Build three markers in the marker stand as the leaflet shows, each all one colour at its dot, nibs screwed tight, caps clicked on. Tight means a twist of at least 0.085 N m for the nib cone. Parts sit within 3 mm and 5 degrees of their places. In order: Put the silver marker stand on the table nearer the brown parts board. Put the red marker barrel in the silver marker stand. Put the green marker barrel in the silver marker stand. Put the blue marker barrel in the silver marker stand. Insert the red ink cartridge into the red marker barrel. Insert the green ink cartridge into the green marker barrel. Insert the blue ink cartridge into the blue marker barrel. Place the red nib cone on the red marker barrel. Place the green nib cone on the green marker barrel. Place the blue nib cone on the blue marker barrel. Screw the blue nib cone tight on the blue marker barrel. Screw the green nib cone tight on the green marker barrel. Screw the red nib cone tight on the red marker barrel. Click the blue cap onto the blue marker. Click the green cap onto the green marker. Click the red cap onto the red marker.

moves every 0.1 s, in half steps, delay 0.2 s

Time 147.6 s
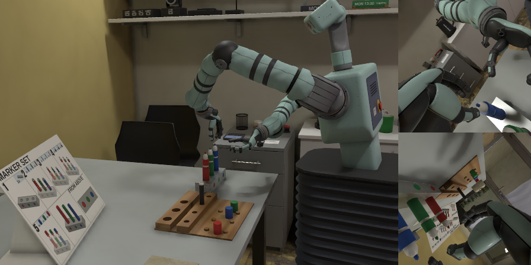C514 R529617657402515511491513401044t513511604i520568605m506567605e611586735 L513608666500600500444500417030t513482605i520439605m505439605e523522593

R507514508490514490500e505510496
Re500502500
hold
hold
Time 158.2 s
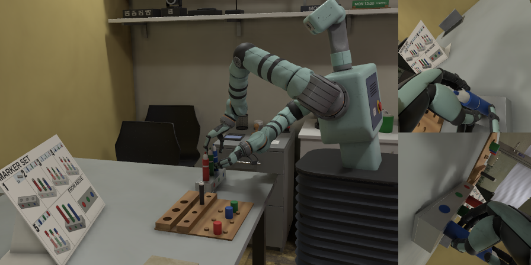C514 R514636666409534525473500404020t513522604i520555606m505555605e607594727 L513623667500600500589500546038t513486605i520436606m505436605e541526625

hold
Lt500495500i500505500m500505500
hold
Lt500495500i500506500
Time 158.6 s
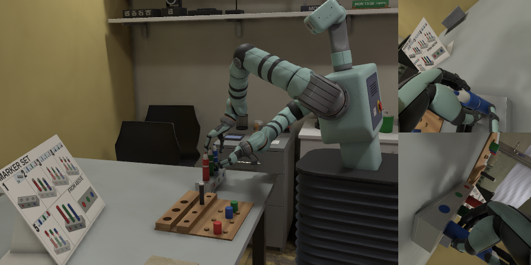C514 R514636666409534525473500404020t513522604i520555606m505555605e607594727 L513623667500600500589500546036t513486605i520436606m505436605e541526625

Lt500495500i500506500m500505500
Lt500495500i500506500m500505500
Lt500495500i500506500
Lt500495500i500500499m500505500
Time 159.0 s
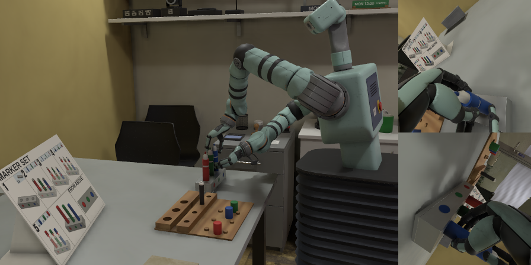C514 R514636666409534525473500404020t513522605i520555606m505555605e607594727 L513623667500600500589500545024t513479605i520443606m505443605e541526625

Lt500498499i499503499m500501500
Lt500493498i499505499m500503499
Lt501488496i499509498m500505497
L498496499t501489497i499507498m500504498
L496496500i499507498m500505498
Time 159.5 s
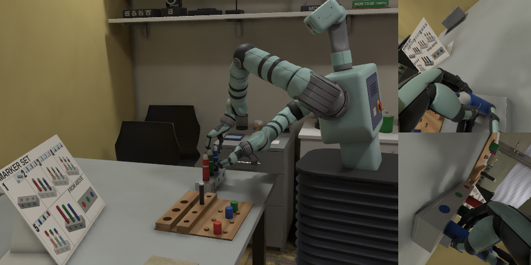C514 R514636666409534525473500404020t513522605i520555606m505555605e607594727 L513623667500600500589500545020t513477604i520445606m505445605e541526625

L496498500500520500500i499507498
L496498498500562500500
L499496497500594500500t500489497e451486439
L502498496500604500500t501486496i499507498e420510409
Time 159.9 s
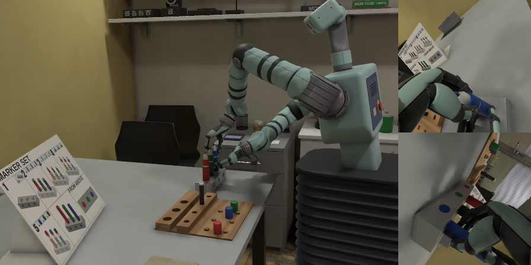C514 R514636666409534525473500404020t513522605i520555606m505555605e607594727 L512623667500600499597500525019t513478604i520446605m505446605e539525622

L499498497503606499500t501485496m500505498
L499496497503606499500t501485496i498508498m500506498
L501496498501606498500
L501498498501606498500t502485496
